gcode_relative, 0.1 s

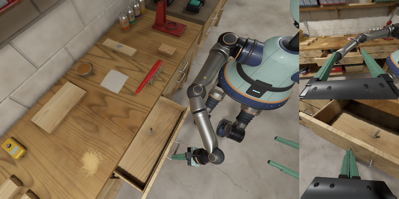R 616 -219 820, 29 -62 -73, -91 -42 -1, 0. L 467 65 1103, -4 -99 -16, -100 3 4, 80. Camera 740 -240 1664, -38 -28 -88, -50 86 -6

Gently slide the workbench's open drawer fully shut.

T1 G91 G1 X-0.4 Y-2.2 Z-0.1 A0.0 B0.0 C0.0 S4.7
